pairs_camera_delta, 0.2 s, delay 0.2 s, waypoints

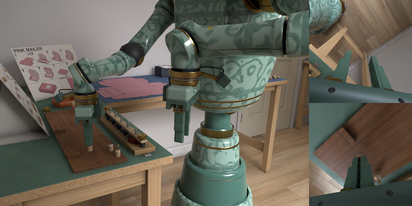R -200 115 859, 0 96 28, -4 -28 96, 3. L 64 72 658, -2 96 28, -36 26 -89, 35. Base. Camera 403, 1 -96 -28

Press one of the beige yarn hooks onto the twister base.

R: position x=+10 y=-52 z=+1 rotation rx=+0.0 ry=-11.0 rz=-3.2 grip=-3 | L: position x=+0 y=+0 z=+0 rotation rx=-0.3 ry=+0.7 rz=+0.0 | base forward=+0 left=+0 turn_left=+0.0
